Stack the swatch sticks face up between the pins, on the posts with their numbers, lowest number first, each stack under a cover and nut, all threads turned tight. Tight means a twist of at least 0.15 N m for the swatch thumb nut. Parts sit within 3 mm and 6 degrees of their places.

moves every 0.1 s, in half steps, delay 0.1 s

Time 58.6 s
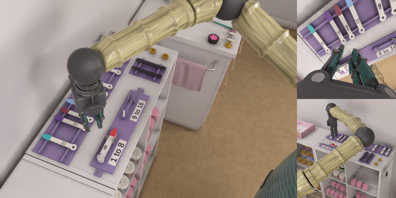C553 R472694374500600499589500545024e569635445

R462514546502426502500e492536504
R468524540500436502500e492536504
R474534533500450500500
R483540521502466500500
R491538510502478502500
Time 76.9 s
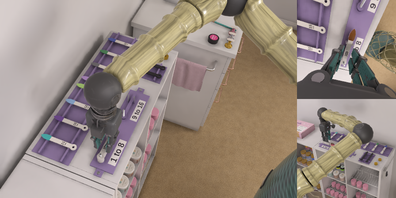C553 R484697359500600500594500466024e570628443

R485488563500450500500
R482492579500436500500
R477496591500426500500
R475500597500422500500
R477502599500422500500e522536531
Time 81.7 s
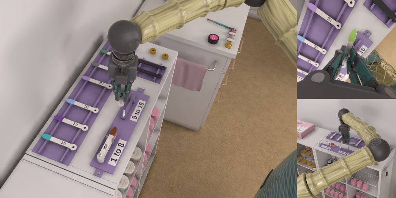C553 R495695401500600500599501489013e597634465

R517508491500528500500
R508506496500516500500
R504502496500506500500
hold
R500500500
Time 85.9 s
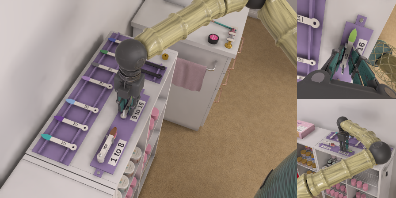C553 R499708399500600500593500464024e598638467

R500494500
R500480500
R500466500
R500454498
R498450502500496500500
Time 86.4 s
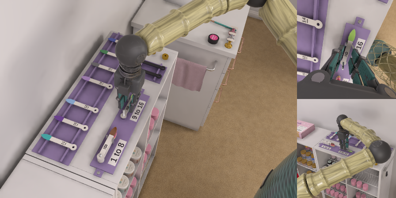C553 R499703399500600500593500464024e598636467

R495460516500486498500e506492500
R492472536502474498500e510504507
R487484559500456500500
R484490577500442500500
R483496589500432500500
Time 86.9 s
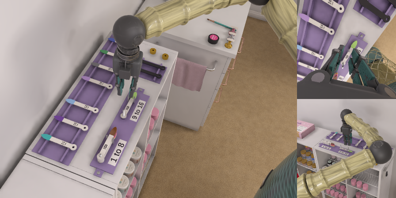C553 R497694409500600500599500490024e601634468

R481500595500426500500
R479500599500424500500
R479500599502424502500
R479504597502424502500e509528511
R479508597500424500500
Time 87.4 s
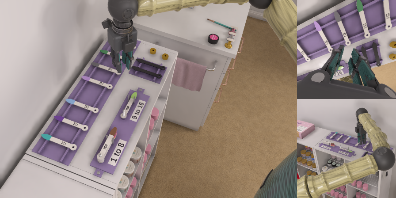C553 R491694436500600500583500556024e606640472

R479516589500430500500
R482526577502440502500
R487536555502454502500
R492542536502470500500
R495536520502482500500
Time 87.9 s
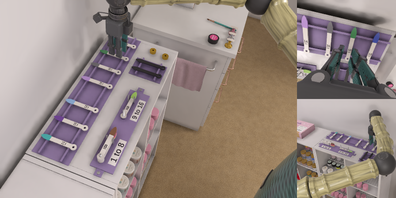C553 R487701457500600499541501591024e606648473

R498520508
R500508502
hold
hold
hold
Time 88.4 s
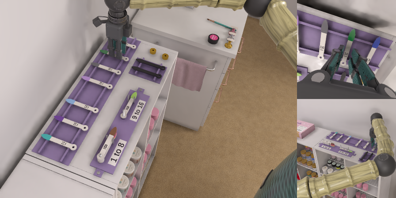C553 R487705459500600500536500593024e606650474

hold
R500508498500498500500
R498516500
R498514500
R500508500500500500495
hold
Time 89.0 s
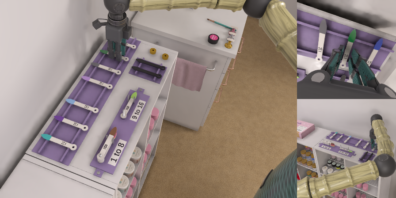C553 R486708459500600500535500594024e606651474

R500502498
R500502498
R500502498500500500480
hold
hold
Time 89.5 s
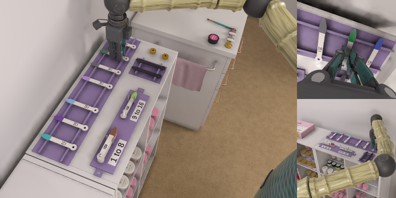C553 R486708459500600500535500594014e606651474

hold
R500500500
R500490500
R500476496500502500500
R503454484500512500500
R506440466502524500500e500474496
R511446443502542500500
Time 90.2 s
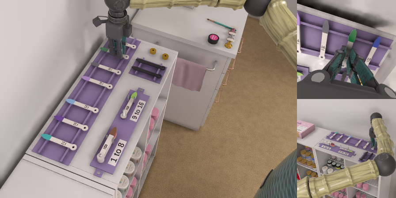C553 R487703457500600500539500592013e606649473

R516464421500558500500
R519484409498568500500e499446488
R519494403498574500500e499442486
R519498399498576500500
R519500399498576500500
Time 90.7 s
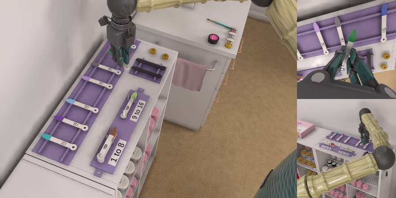C553 R491694436500600501581500558013e606637471

R521502399498576498500
R521500397498578498500
R519502403500572500500
R516506419500562500500
R513512441498546500500
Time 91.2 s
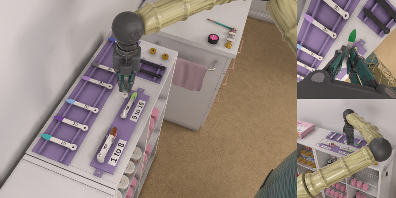C553 R497695409500600501600500491013e602628466

R508512462498530500500e488500493
R505508480498516500500
R503506490500508500500
hold
hold
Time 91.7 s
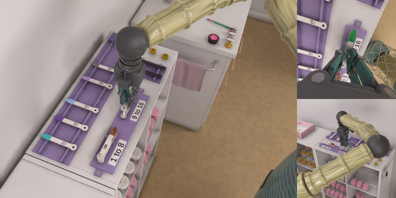C553 R499697399500600500594500465013e599627464

hold
hold
R500500498
hold
hold
hold
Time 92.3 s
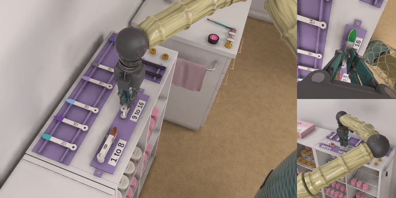C553 R499698399500600500594500465013e599627464

hold
R500502500
R500504500
R500508500
R500510500
R500512500
R500512500
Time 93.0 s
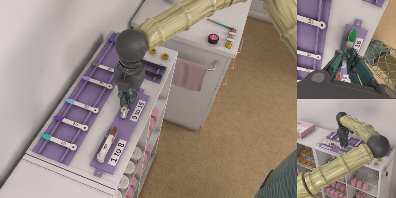C553 R499700399500600500594500465013e599627464

R500510500
R500510498
R500512498
R500512500
R500510500
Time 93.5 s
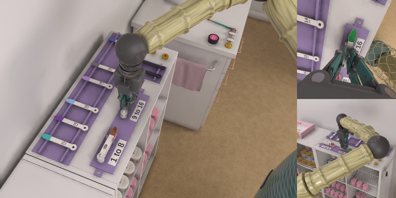C553 R499703399500600500594500465013e598629465

R500510500
R500510498
R500510498
R500510500
R500510500
